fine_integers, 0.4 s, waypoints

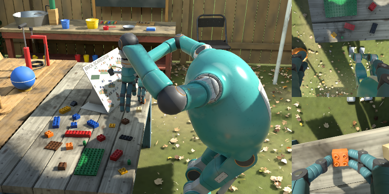R 440 -287 26, 0 4 -100, 3 100 4, 28, tips 0 -23 145, 12 23 147, -12 23 147. L 355 339 325, 0 0 -100, 0 -100 0, 126, tips 0 75 145, 12 -74 147, -12 -74 147. Base. Camera 58 1453 887, 18 -88 -43, -98 -20 0
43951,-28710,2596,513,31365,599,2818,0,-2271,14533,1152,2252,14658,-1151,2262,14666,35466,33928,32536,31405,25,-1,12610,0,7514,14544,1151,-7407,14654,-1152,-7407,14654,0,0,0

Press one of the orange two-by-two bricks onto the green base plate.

44010,-28565,3114,516,31360,599,1045,0,464,13272,1151,71,13815,-1152,82,13822,35468,33929,32536,31406,25,-2,12610,0,7514,14544,1152,-7407,14654,-1152,-7407,14654,0,0,0
